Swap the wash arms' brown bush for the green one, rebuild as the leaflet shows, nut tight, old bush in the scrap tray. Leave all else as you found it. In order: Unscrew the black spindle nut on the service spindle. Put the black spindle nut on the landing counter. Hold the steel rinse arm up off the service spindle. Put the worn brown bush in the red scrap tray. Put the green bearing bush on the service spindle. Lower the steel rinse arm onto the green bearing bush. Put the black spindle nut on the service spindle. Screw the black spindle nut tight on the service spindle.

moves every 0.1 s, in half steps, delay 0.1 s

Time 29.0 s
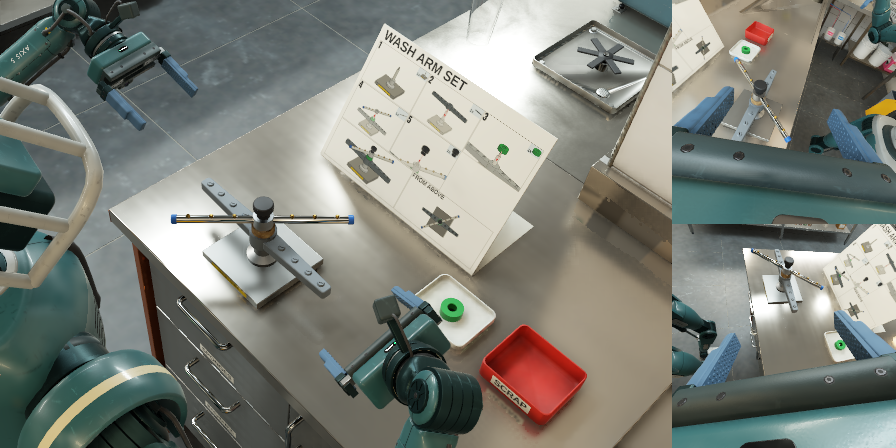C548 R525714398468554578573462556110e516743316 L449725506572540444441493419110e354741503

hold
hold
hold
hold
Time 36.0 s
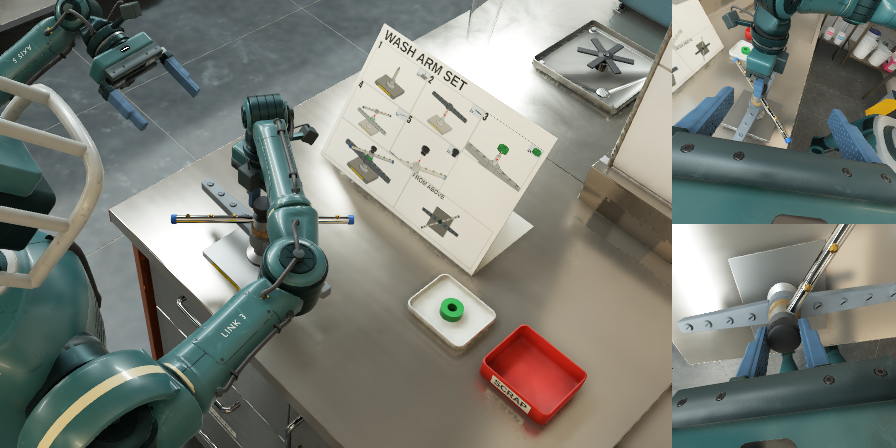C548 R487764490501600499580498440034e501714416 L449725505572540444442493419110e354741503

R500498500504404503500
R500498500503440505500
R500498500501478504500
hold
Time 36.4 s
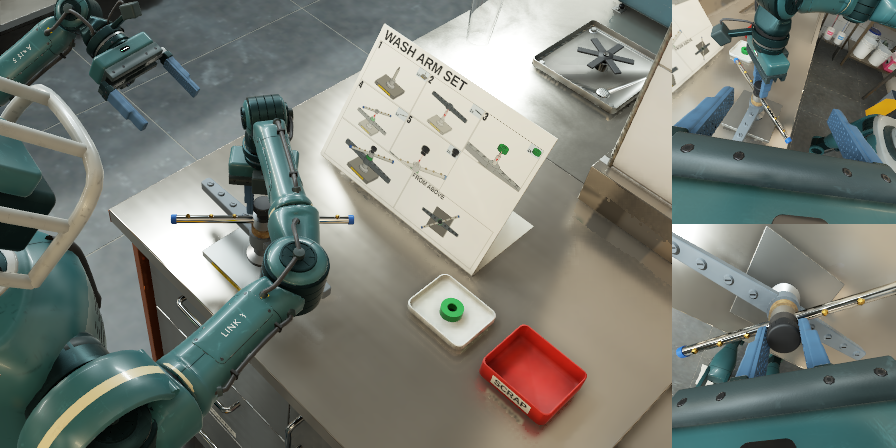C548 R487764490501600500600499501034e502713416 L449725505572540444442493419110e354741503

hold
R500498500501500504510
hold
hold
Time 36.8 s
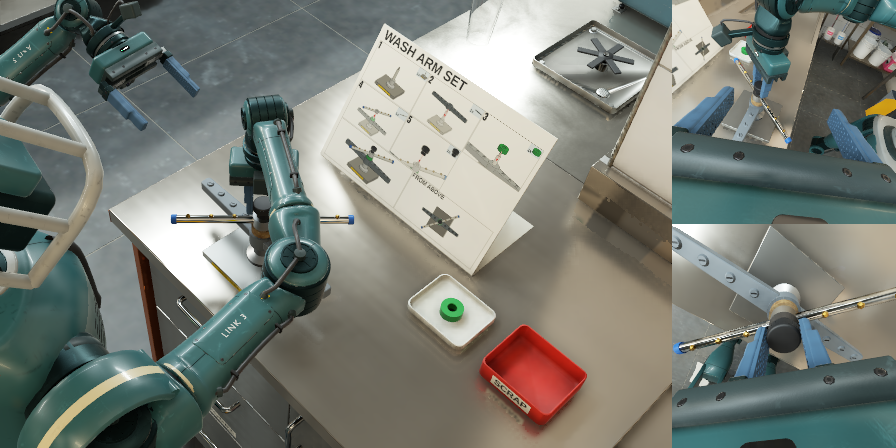C548 R487763490501600500600499503044e502713416 L449725505572540444442493419110e354741503

hold
R498502500498508500500
R500502500498546500500
R500500500498584502500
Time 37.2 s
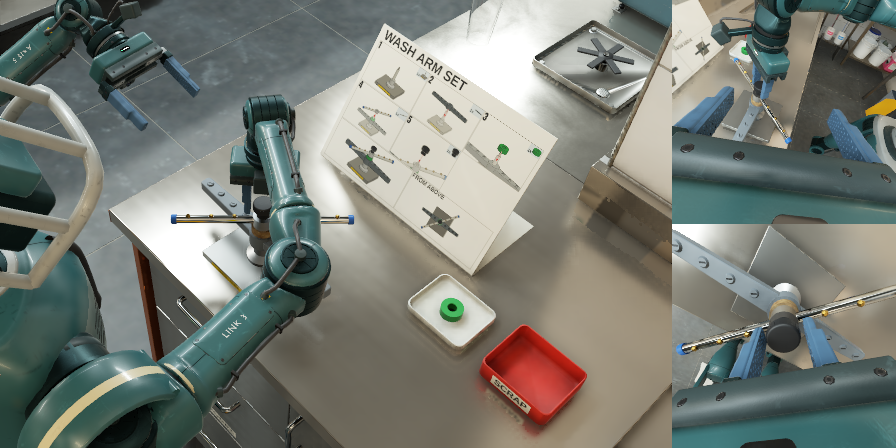C548 R487763490500600500600500496044e502713416 L449725505572540444442493419110e354741503

R500500498498602502500
R500500500498606500500e500500498
R500500500498606500500
R500500500498606500500
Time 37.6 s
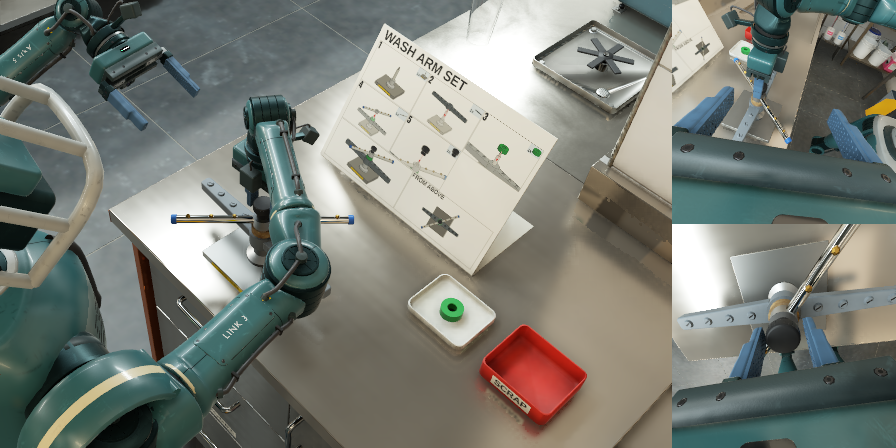C548 R487763490500600500562500421044e502714416 L449725505572540444442493419110e354741503

R500500500498606500500e500502500
R500500500498604500500
R500500500498604500500
R500500500498606502500e500498500
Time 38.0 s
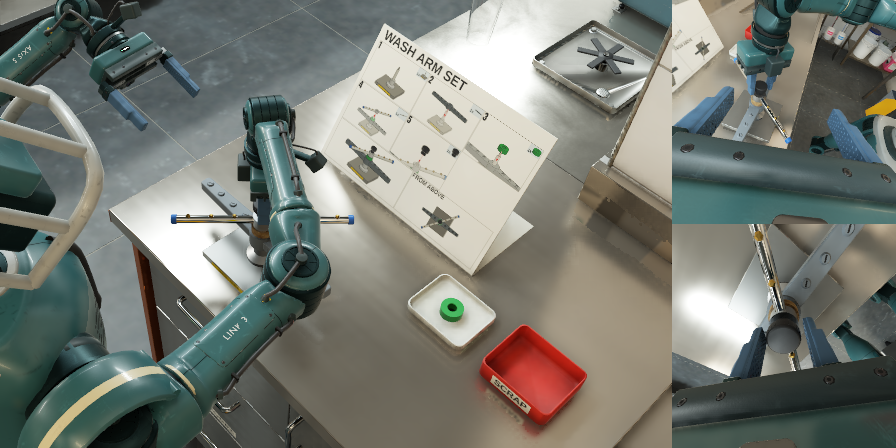C548 R487764490500600500497500400044e502715416 L449725505572540444442493419110e354741503

R500500500498606502500
R500500500498606500500
R498500500498606500500
R500500500498606500500
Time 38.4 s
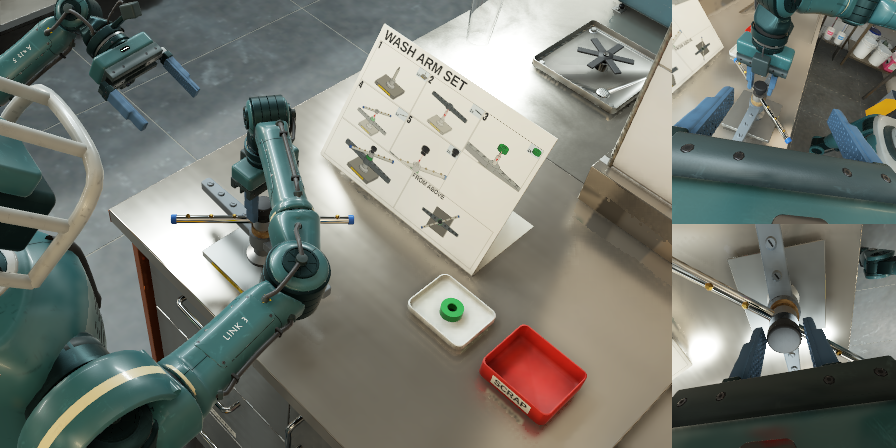C548 R487764490500600500426500433044e502715416 L449725505572540444442493419110e354741503

R500500500498606502500
R500500500498606502500e500500500
R500500500498606500500
R500500500498606500500
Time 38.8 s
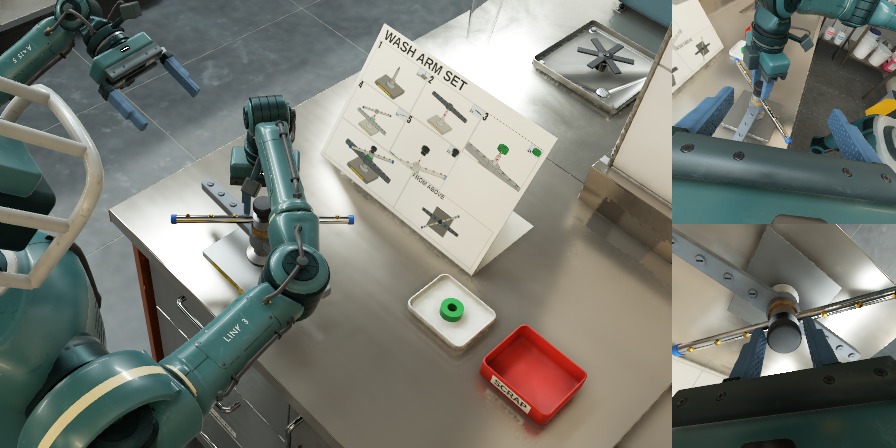C548 R487763490500600500402500517044e502717416 L449725505572540444442493419110e354741503

R500500500500606500500
R500500500500606500500
R500500500498606502500e500500498
R500500500498606502500
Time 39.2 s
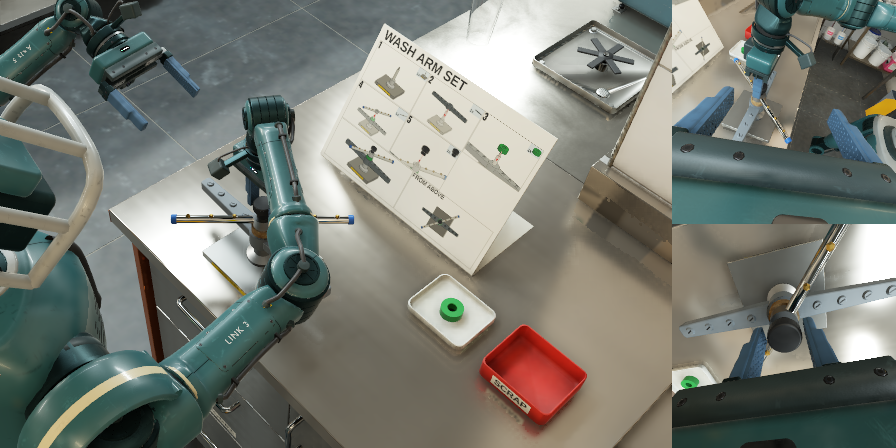C548 R487764490500600500436500577044e502718416 L449725505572540444442493419110e354741503

R500500500498606500500
R500500500498604502500
R500500500498604502500
R500500500498598500500e498504500
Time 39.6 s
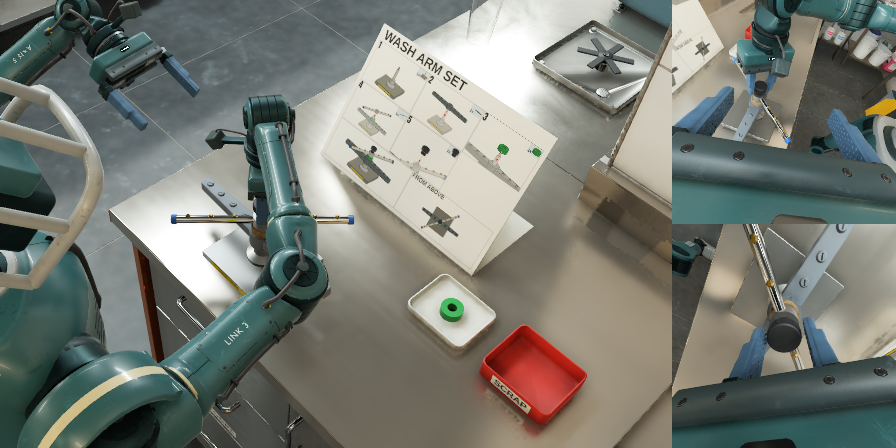C548 R487763490499600500520500598044e501720416 L449725505572540444442493419110e354741503

R500500500500562500500
R500500500500522500500
hold
hold
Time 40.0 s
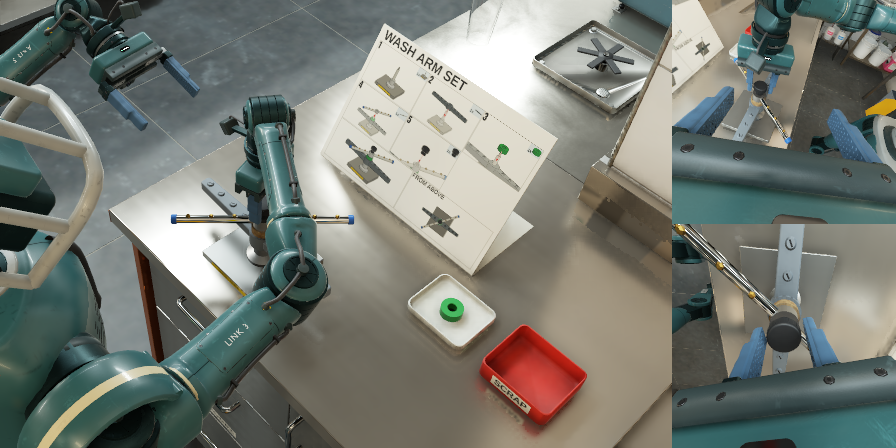C548 R487763490500600500546500589044e501720416 L449725505572540444442493419110e354741503

R500500500500500500478
hold
hold
hold
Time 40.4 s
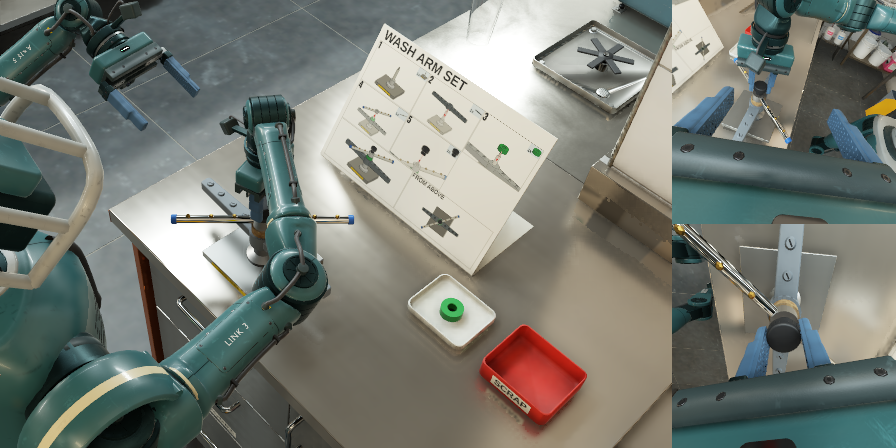C548 R487763490500600500546500589034e501720416 L449725505572540444442493419110e354741503

R500500500500492500500
R500500500502454500500
R500500500502416500500
R500500500502398498500
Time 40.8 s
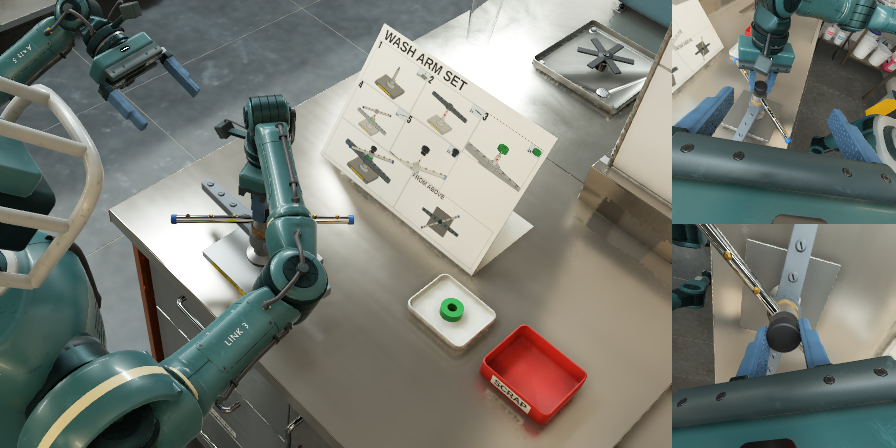C548 R487763490500600499515501599034e501719416 L449725505572540444442493419110e354741503

R500500500504394499500e507492497
R500500500504394501500
R500500500504394501500
R500500500504394501500
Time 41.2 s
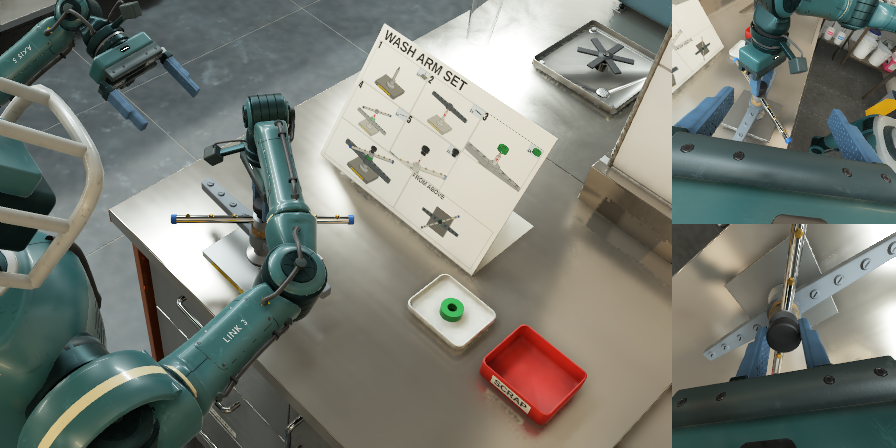C548 R487763490501600499440501580034e501718417 L449725505572540444442493419110e354741503

R500500500504394503500e507492493
R500500498504394503500
R500500498504394503500
R500500498504394503500
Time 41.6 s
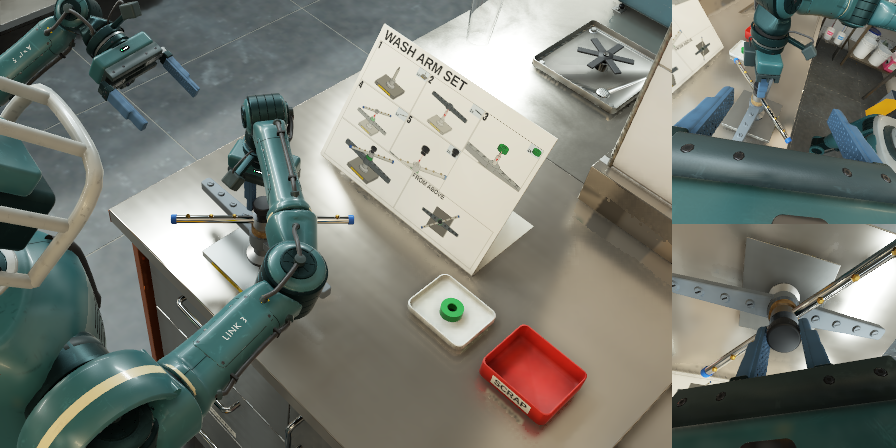C548 R487763490501600499401501512034e501716416 L449725505572540444442493419110e354741503

R500500498502394502500
R500500498502394502500e504494499
R500500498502394502500
R500500498502394502500
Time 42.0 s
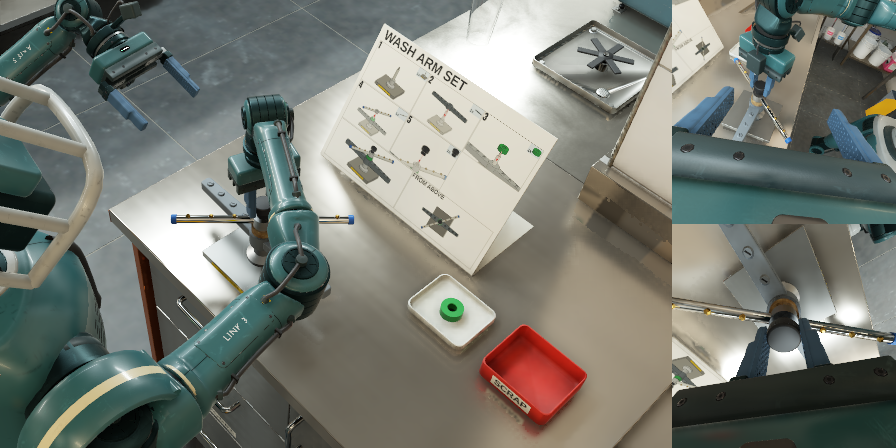C548 R487763490500600500423501437034e502716416 L449725505572540444442493419110e354741503

R500500498500394500500
R500500498502394500500e502494500
R500500498502394500500
R502500498502394498500
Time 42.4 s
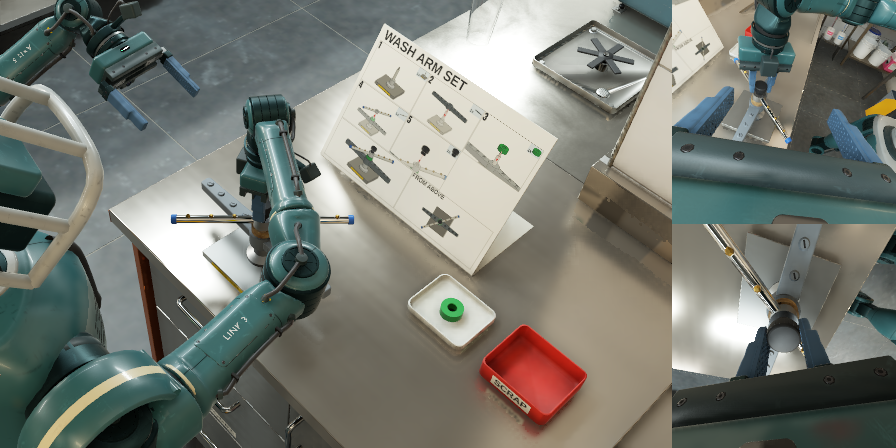C548 R487763490499600500492500400034e502715416 L449725505572540444442493419110e354741503

R502500498502394498500
R502500500504394499500e505492497
R500500500504394499500
R500500500504394501500
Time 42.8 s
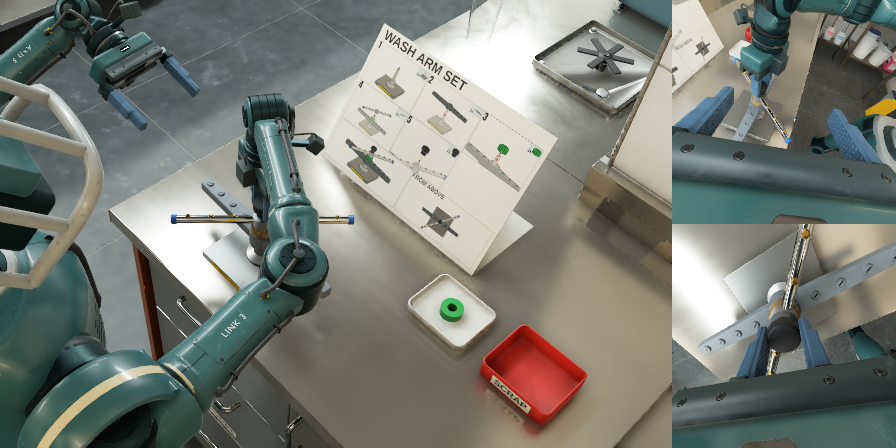C548 R487763490501600499566499425034e501714416 L449725505572540444442493419110e354741503

R500500500504394503500
R500500500504394503500
R500500500504402503500e507496493
R500500500504438503500
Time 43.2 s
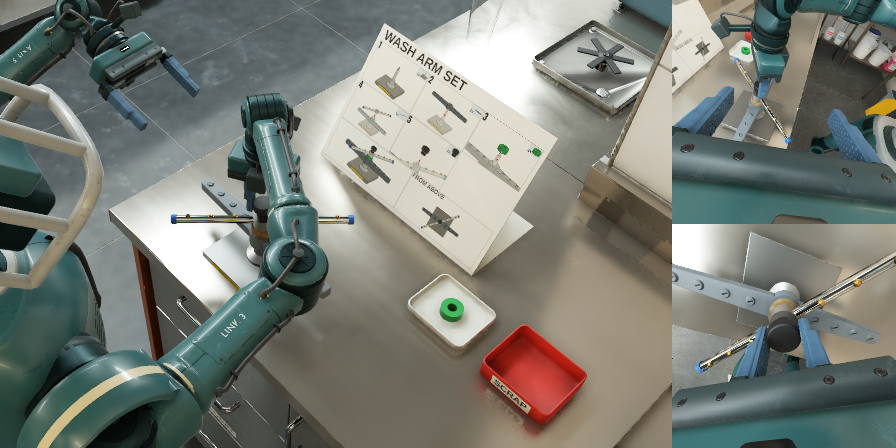C548 R487763490501600499600499493034e502713416 L449725505572540444442493419110e354741503

hold
hold
hold
R500500500499500504510
hold
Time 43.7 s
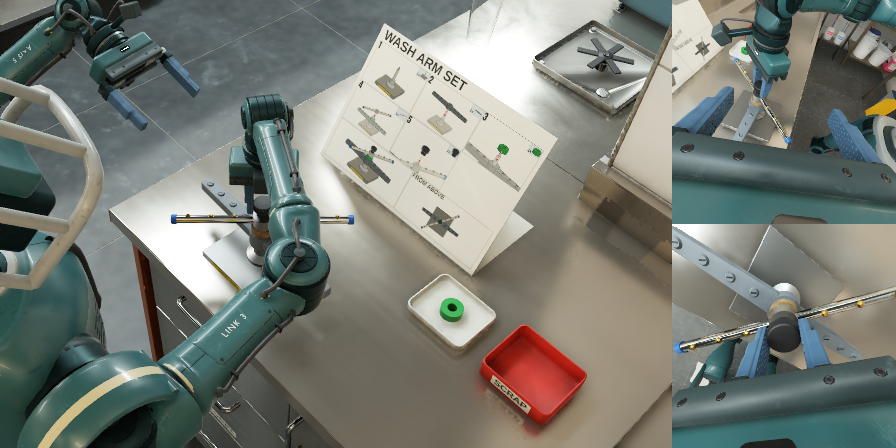C548 R487763490501600500600499503034e502713416 L449725505572540444442493419110e354741503

hold
hold
R500500500500524500500
R500500500500566500500
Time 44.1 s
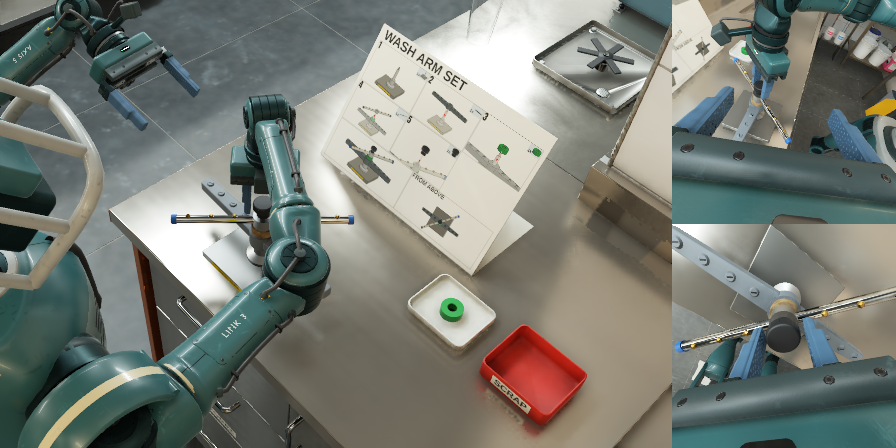C548 R487763490500600500600500500044e502713416 L449725505572540444442493419110e354741503

R500500500500596500500
R500500500498606502500e500500500
R500500500498606502500
R500500500498606500500
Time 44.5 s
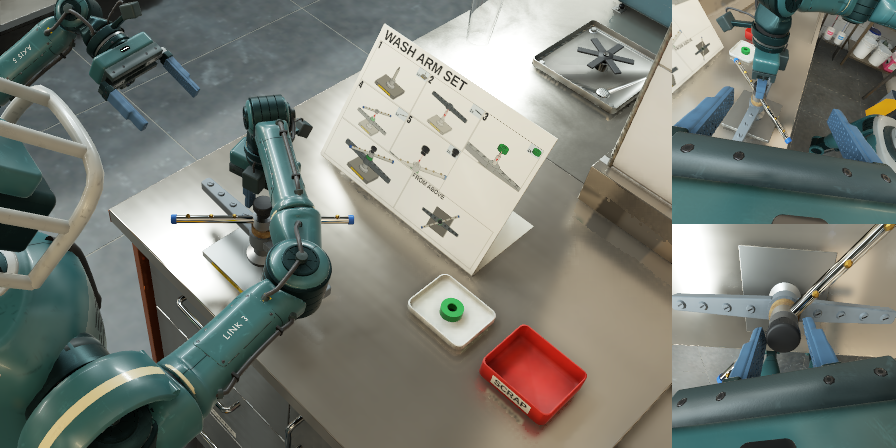C548 R487763490500600500576500435044e502714416 L449725505572540444442493419110e354741503

R498500500498606500500
R500500500498606500500e500498498
R500500500498606502500
R500500500498606502500
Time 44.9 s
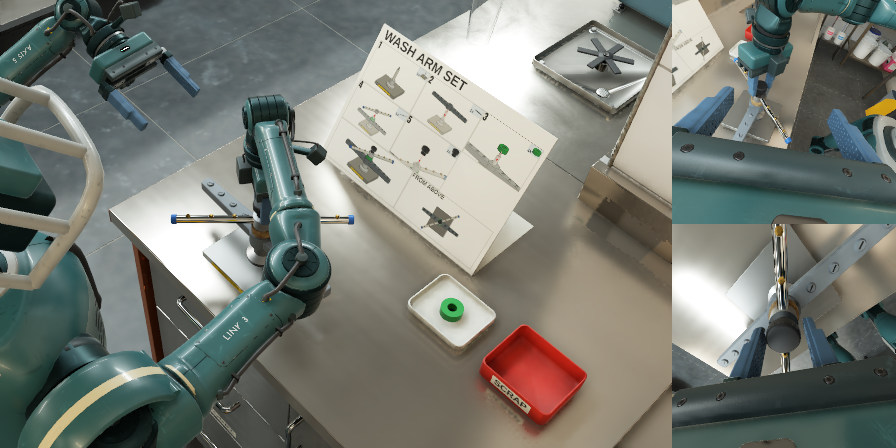C548 R487763490500600500506500400044e502714416 L449725505572540444442493419110e354741503

R500500500498604502500
R500500500498606500500
R500500500498606500500e500500500
R500500500498606500500
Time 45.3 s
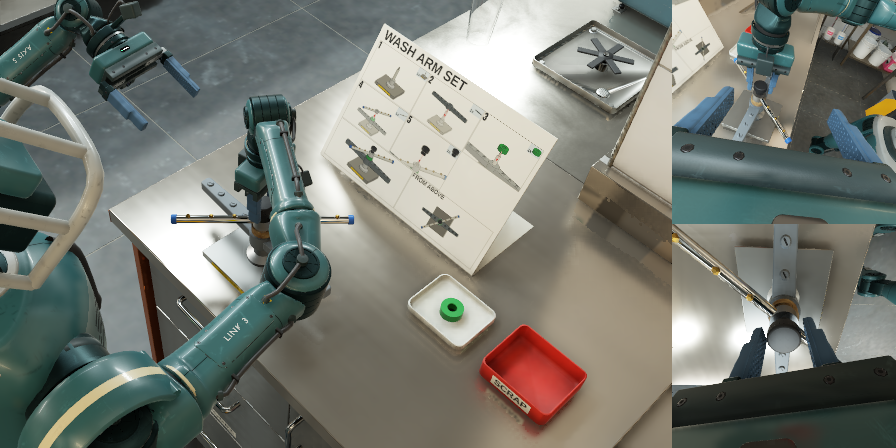C548 R487763490500600500440500420044e502716416 L449725505572540444442493419110e354741503

R500500500498606502500
R500502500498606502500
R500500500498606500500
R500500500498606500500e500500498
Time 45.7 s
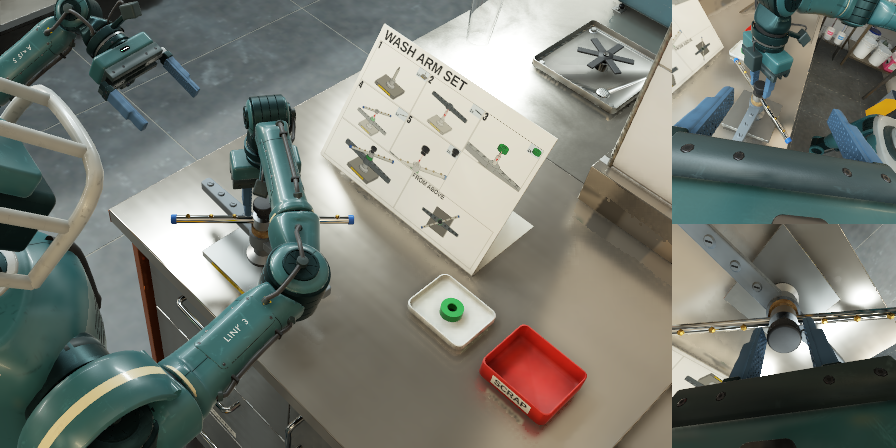C548 R487763490500600500400500497044e502717416 L449725505572540444442493419110e354741503

R500500500498606502500
R502500500498606502500
R500500500498604500500
R500500500498604500500e500502500
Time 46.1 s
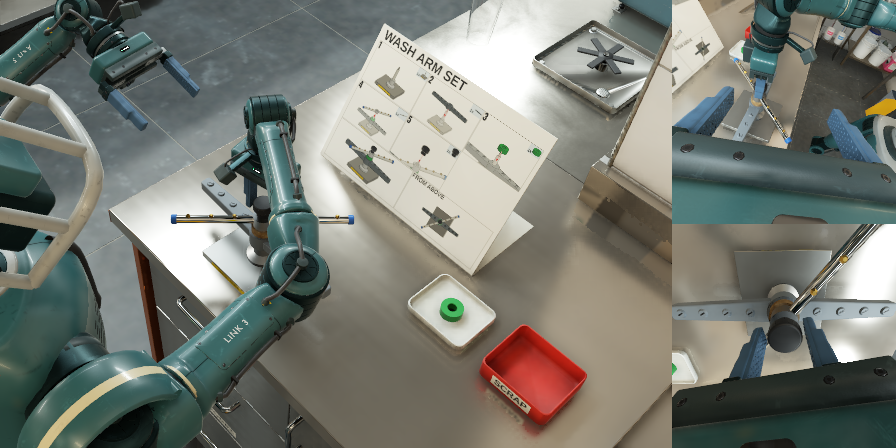C548 R487763490500600500429500570044e501718416 L449725505572540444442493419110e354741503

R498500500500606500500
R500500500500606500500
R500500500498606502500
R500500500498606502500e498504502
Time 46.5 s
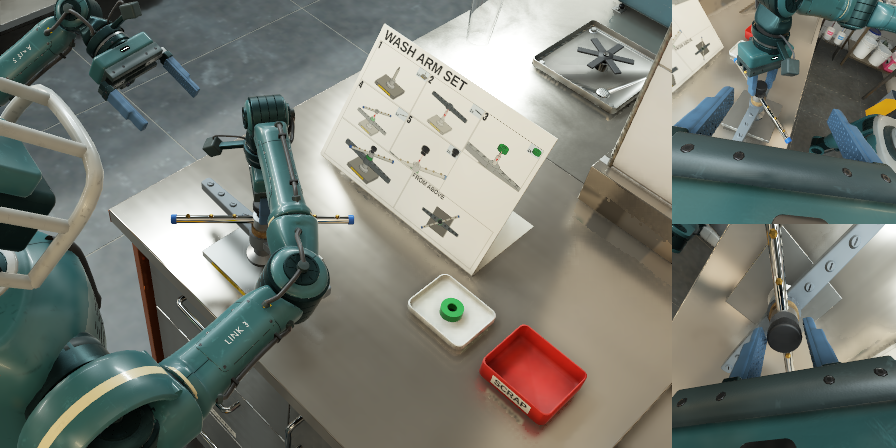C548 R487763490500600500500500600044e501719416 L449725505572540444442493419110e354741503

R500500500498582500500
R502500500500540500500
R500500500
hold
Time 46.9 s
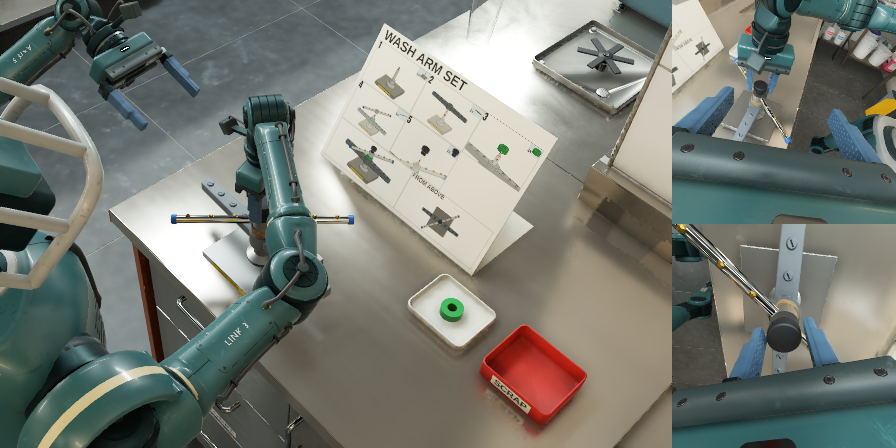C548 R487763490500600500547500588044e501720416 L449725505572540444442493419110e354741503

hold
R500500500500498500478
hold
hold
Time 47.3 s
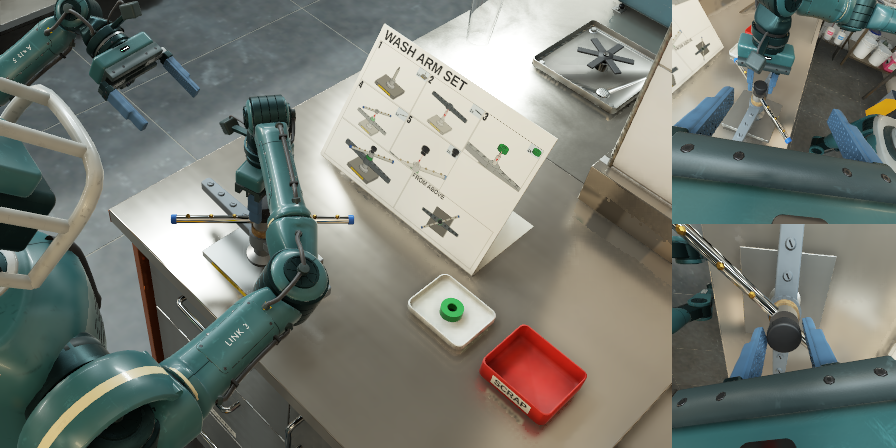C548 R487763490500600500546500589035e501720416 L449725505572540444442493419110e354741503

hold
R500500500500476500500
R500500500500434498500
R500500500502404498500
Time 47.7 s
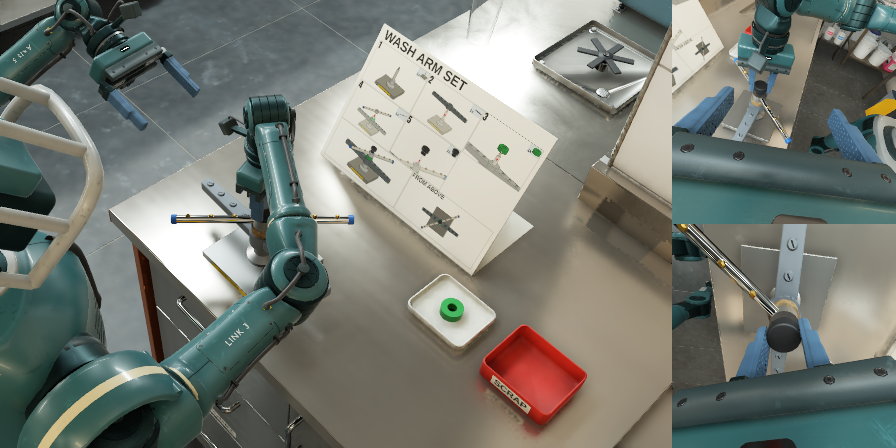C548 R487763490499600500539500592034e501720416 L449725505572540444442493419110e354741503

R500500500502396498500e504490499
R500500500502394498500
R500500500504394501500
R500500500504394501500
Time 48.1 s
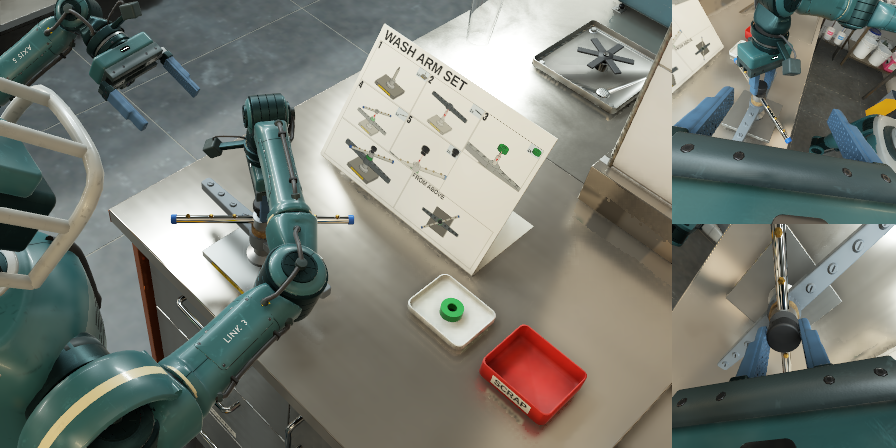C548 R487763490500600499466501594034e501718416 L449725505572540444442493419110e354741503

R500500500504394501500e507492495
R500500500504394503500
R500500498504394503500
R500500498504394503500
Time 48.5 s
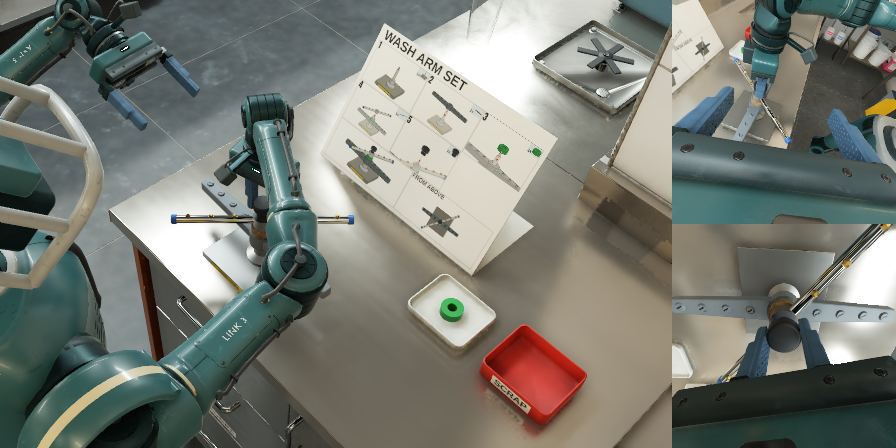C548 R487763490501600499405501531034e501716416 L449725505572540444442493419110e354741503

R500500498502394502500
R500500498502394502500e504492499
R500500498502394502500
R500500498500394502500
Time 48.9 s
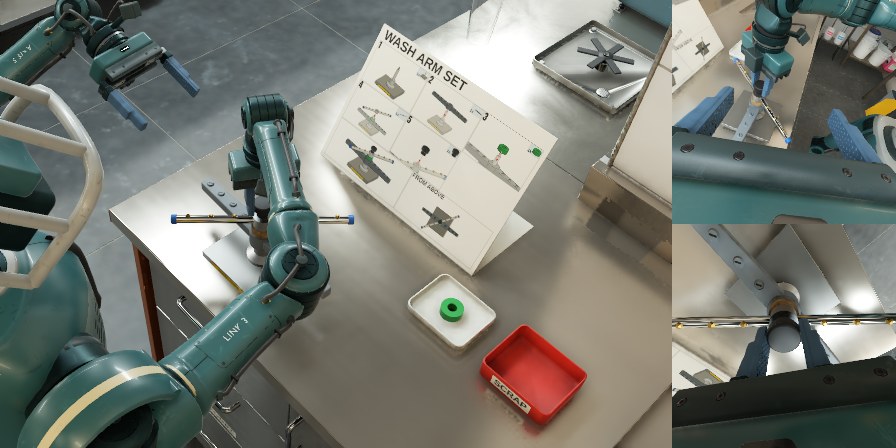C548 R487763490501600500407501462034e502716416 L449725505572540444442493419110e354741503

R500500498500394500500
R500500498502396500500
R500500498502396500500e502492502
R500500498502394498500
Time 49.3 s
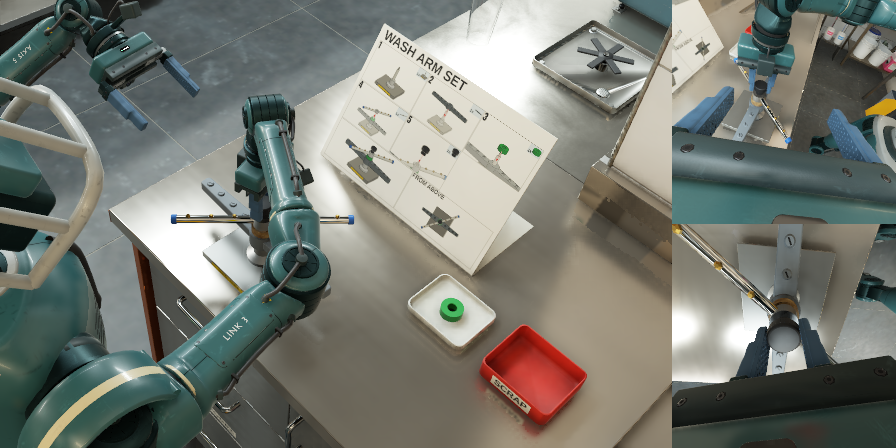C548 R487763490500600500462500407034e502715416 L449725505572540444442493419110e354741503

R500500498502394498500
R500500500504394499500
R500500500504394501500
R500500500504394501500e505494497
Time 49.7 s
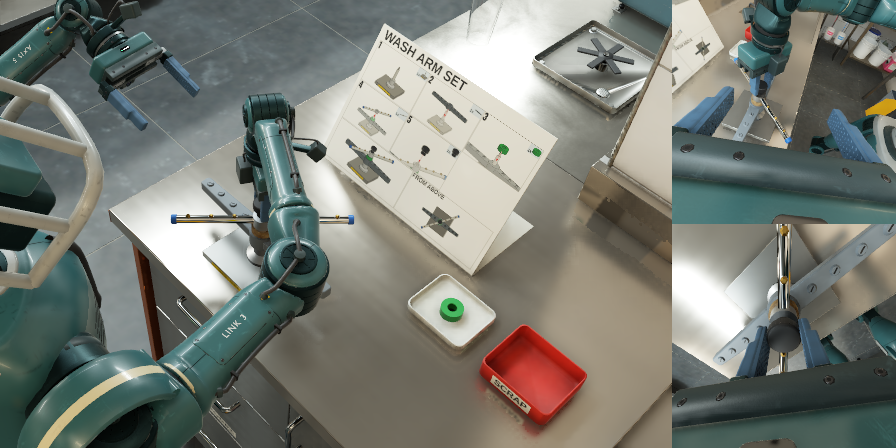C548 R487763490500600499540499408034e502714416 L449725505572540444442493419110e354741503

R500500500504392501500
R500500500506394503500
R500500500504394503500
R500500500504418503500
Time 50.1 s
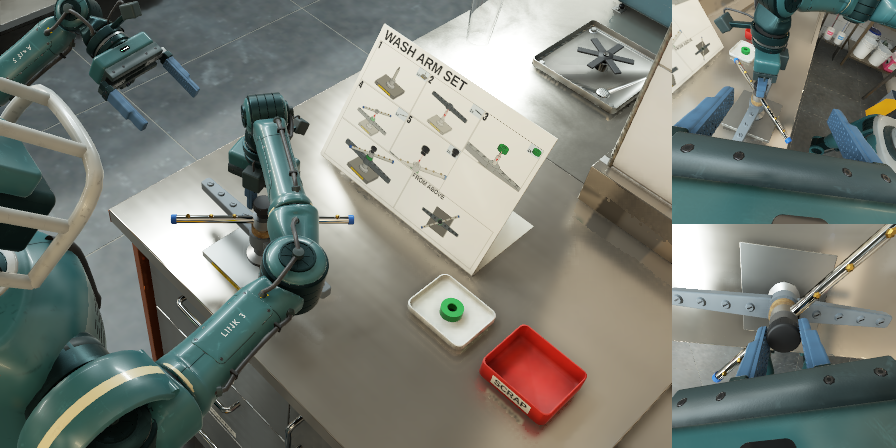C548 R487763490501600499597499475034e502713416 L449725505572540444442493419110e354741503

R500500500502460502500
hold
hold
R500500500500500502510
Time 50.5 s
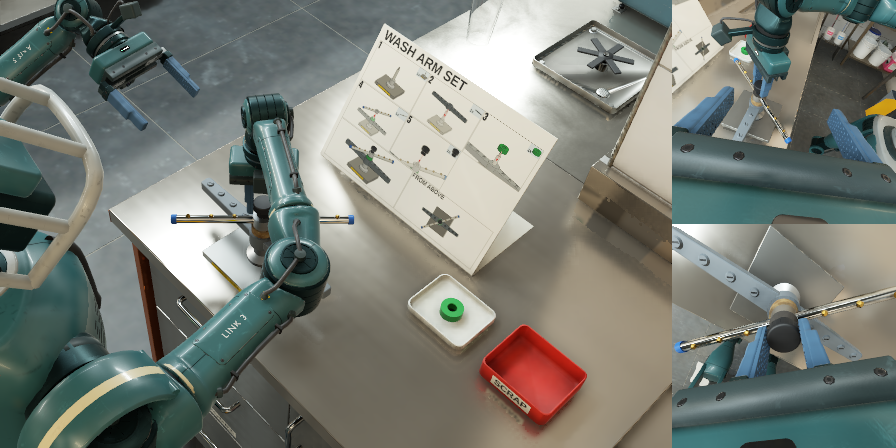C548 R487763490501600500600499503034e502714416 L449725505572540444442493419110e354741503

hold
hold
hold
R500500500500508502500
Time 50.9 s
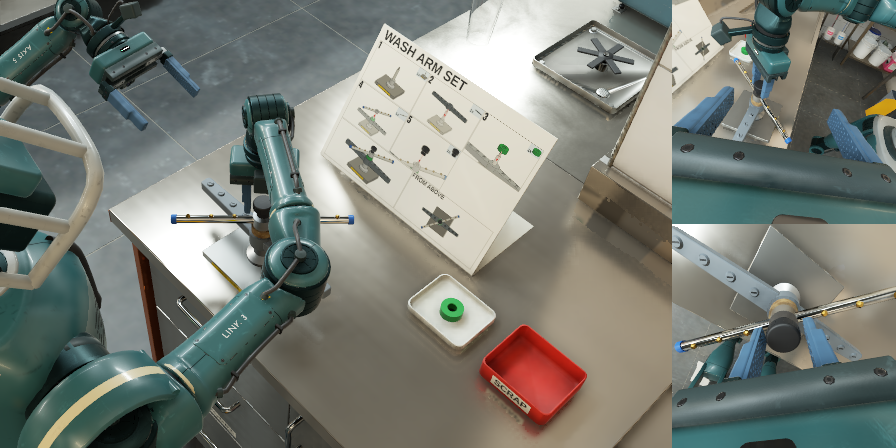C548 R487763490501600500600499503044e502714416 L449725505572540444442493419110e354741503

R500500500500546502500e502494498
R500500500500584500500
R500500500498602500500
R500500500498606502500
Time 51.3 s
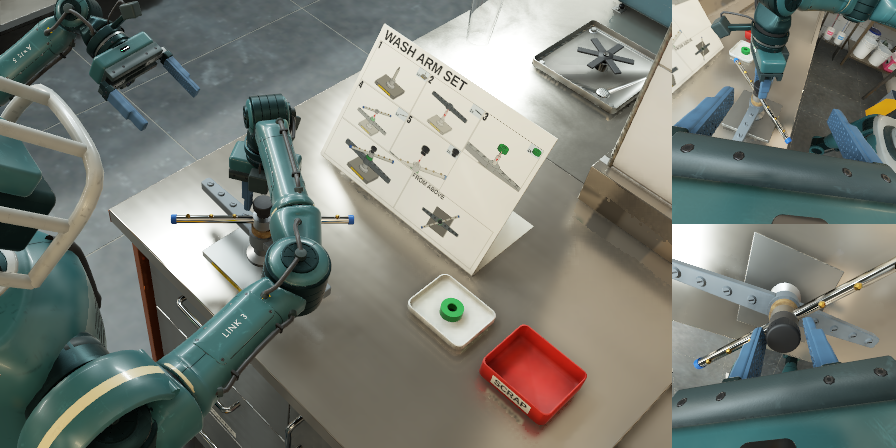C548 R487763490500600500595500470044e502713416 L449725505572540444442493419110e354741503

R500500500498606502500
R500500500498606500500e500498500
R498500500498606500500
R500500500498604500500
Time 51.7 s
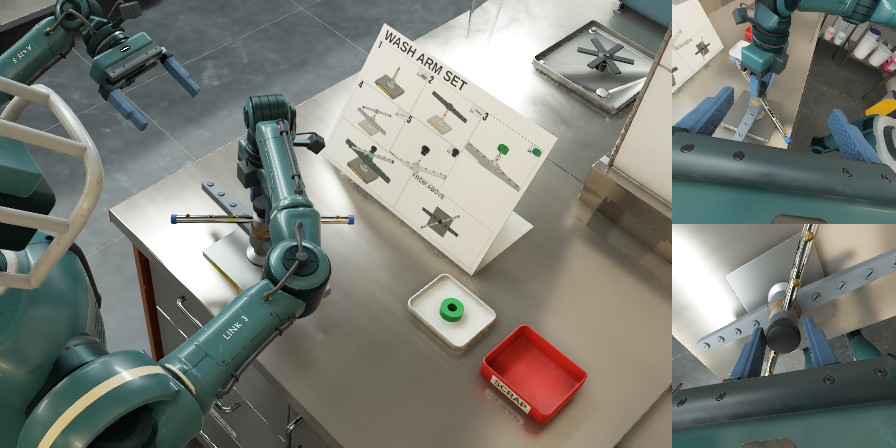C548 R487763490500600500535500406044e502714416 L449725505572540444442493419110e354741503

R500500500498606502500
R500500500498606502500
R500500500498606500500e500500498
R500500500498606500500
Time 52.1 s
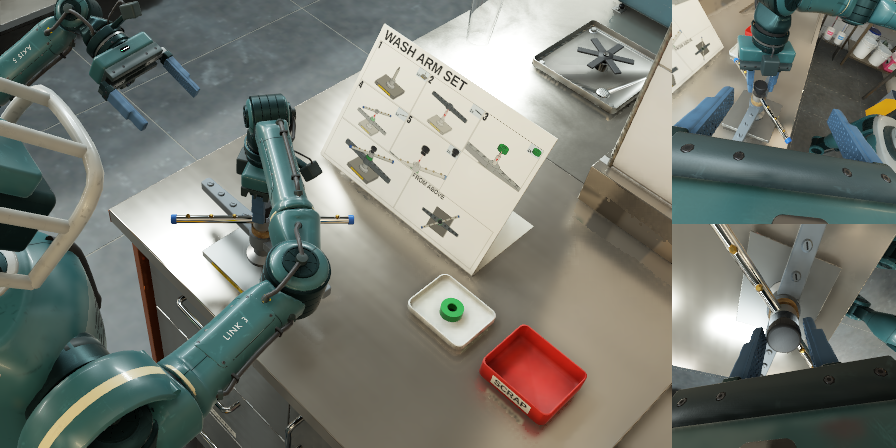C548 R487763490500600500467500406044e502715416 L449725505572540444442493419110e354741503

R500500500498606500500
R500500500498606502500
R500500500498604502500e500500498
R500500500498606500500
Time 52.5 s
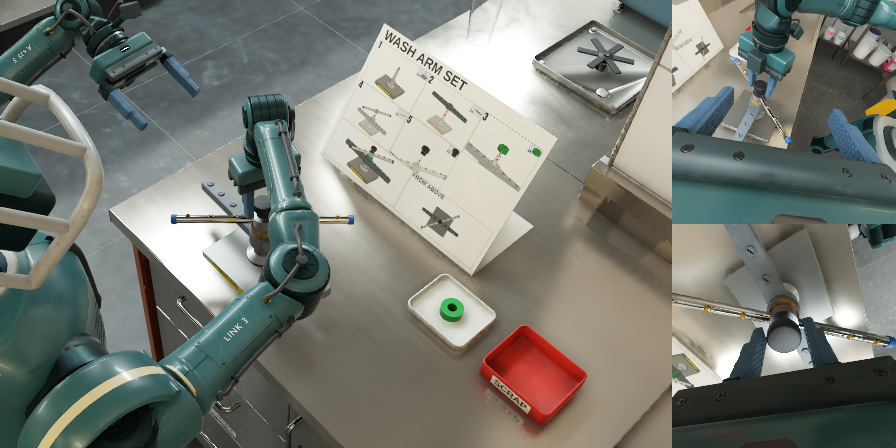C548 R487763490500600500405500468044e502716416 L449725505572540444442493419110e354741503

R500500500498606500500
R500500500498606502500
R500500500498606502500
R500500500498604500500e500500498
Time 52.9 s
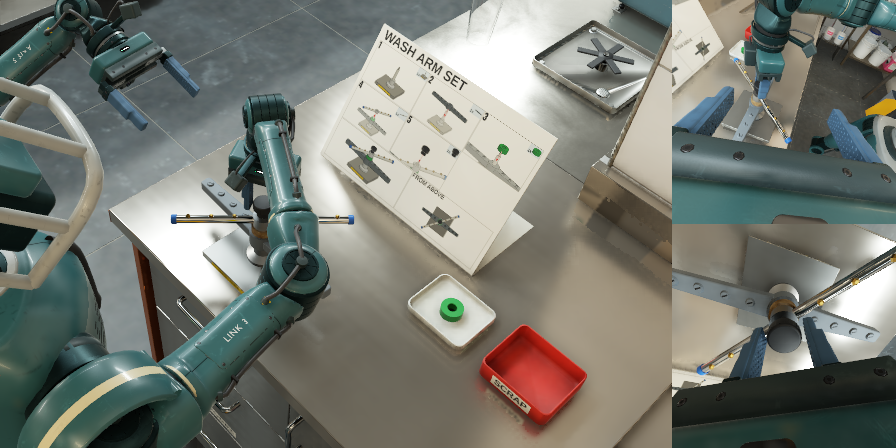C548 R487763490500600500411500546044e501717416 L449725505572540444442493419110e354741503

R500500500498604500500
R502500500500606500500
R500500500500606500500
R500500500498606502500
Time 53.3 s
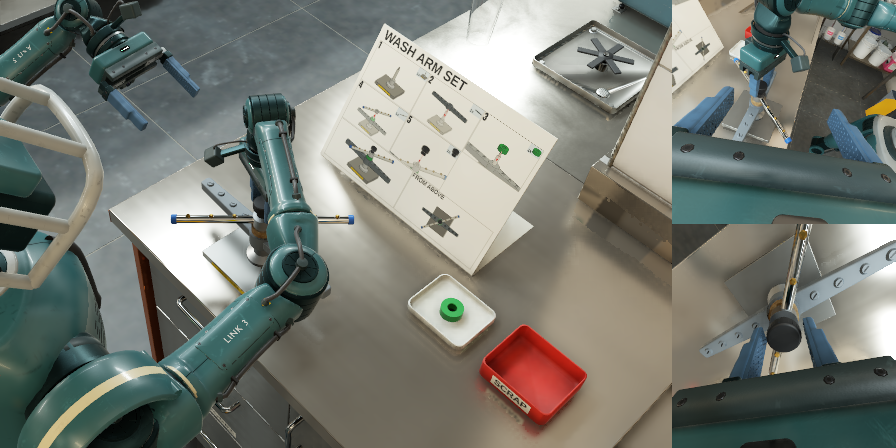C548 R487763490500600500471500596044e501718416 L449725505572540444442493419110e354741503

R500500500498606502500e498504502
R500500500498598500500
R500500500500562500500
R500500500500522500500
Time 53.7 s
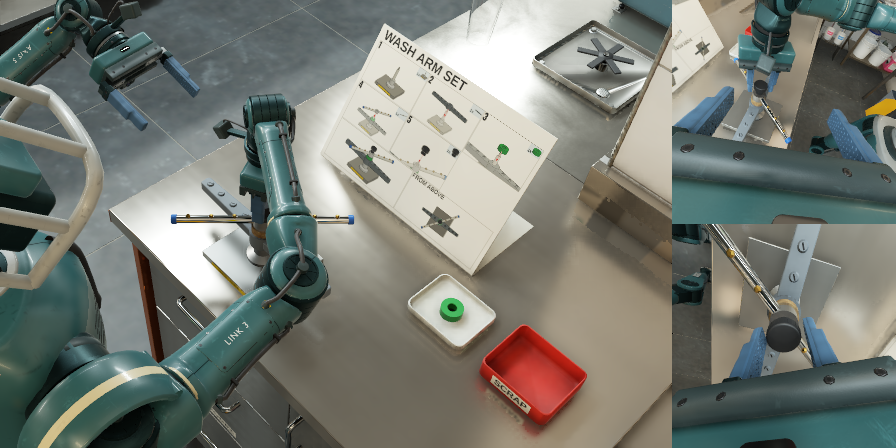C548 R487763490500600500543500591044e501720416 L449725505572540444442493419110e354741503

hold
hold
R500500500500500500478
hold
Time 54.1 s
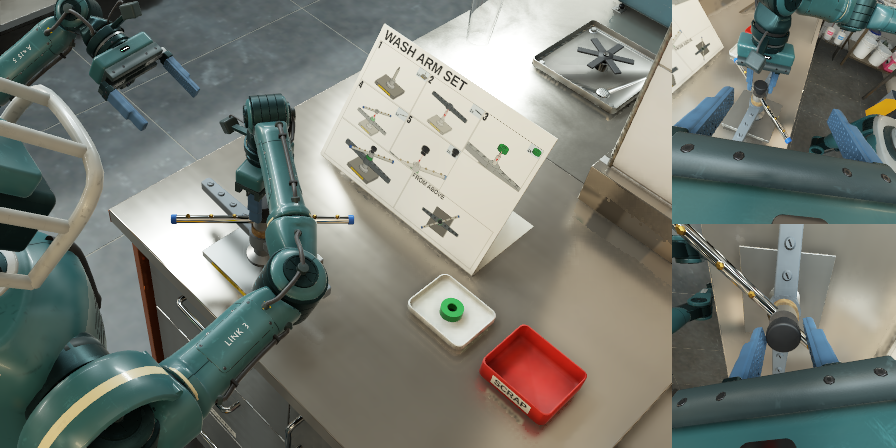C548 R487763490500600500547500589042e501720416 L449725505572540444442493419110e354741503

hold
hold
R500500500500492500500
R500500500500454500500
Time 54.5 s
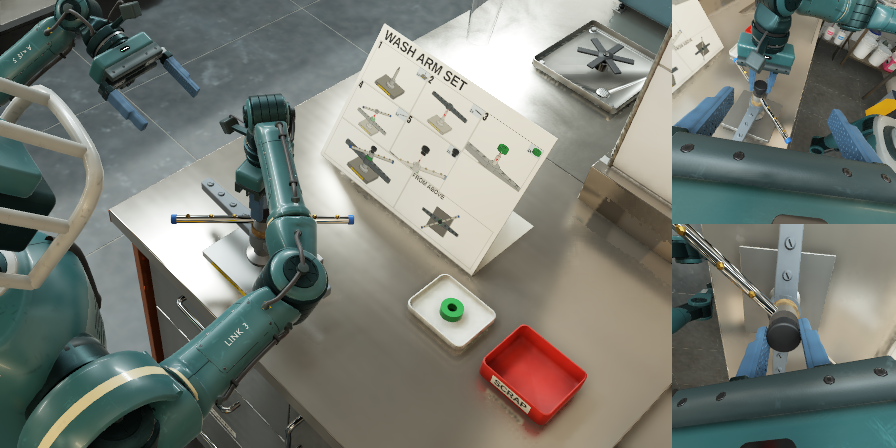C548 R487763490500600500544500590034e501720416 L449725505572540444442493419110e354741503

R500500500502416500500e504490499
R500500500502398500500
R500500500502394500500
R500500500504394499500
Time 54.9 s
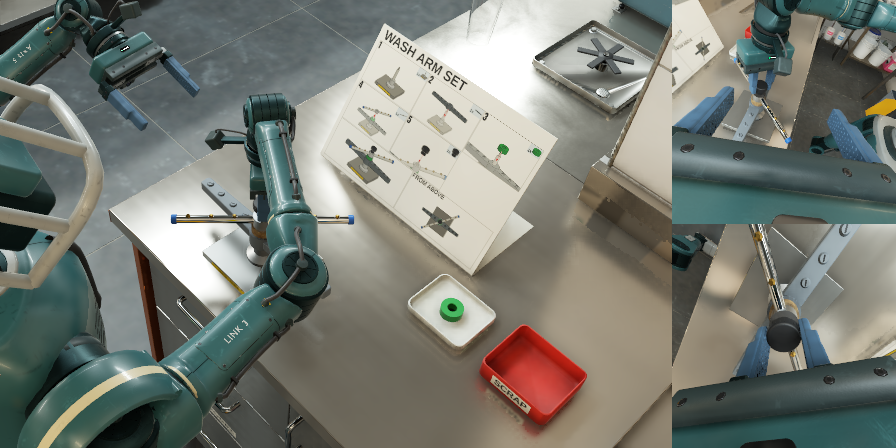C548 R487763490500600499475501597034e501718416 L449725505572540444442493419110e354741503

R500500500504394501500
R500500500504394501500e507492495
R500500500504394501500
R500500498504394503500
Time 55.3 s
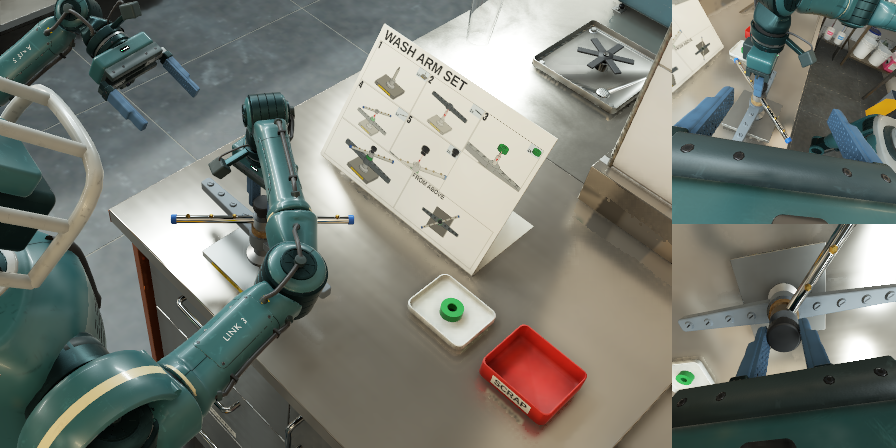C548 R487763490501600499413501550034e501716416 L449725505572540444442493419110e354741503

R500500498504394503500
R500500498504394503500e507496497
R500500498502394502500
R500500498502394502500
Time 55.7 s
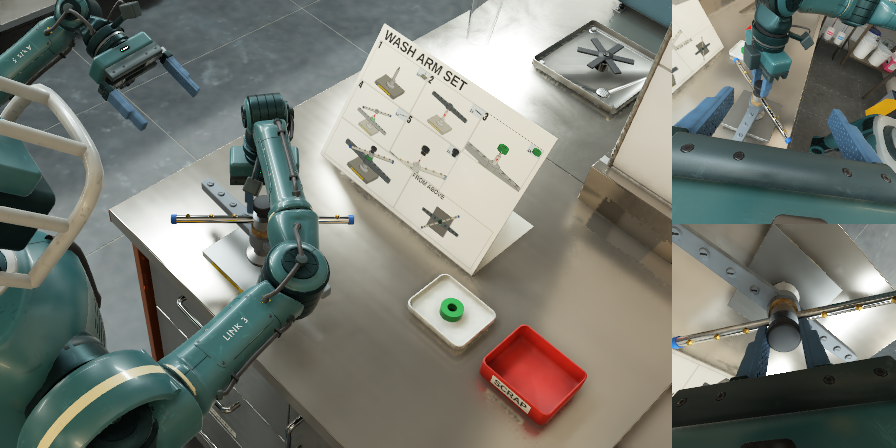C548 R487763490501600500404501472034e502716416 L449725505572540444442493419110e354741503

R500500498502394502500
R500500498502394500500e504492499
R500500498502394500500
R502500498500394500500
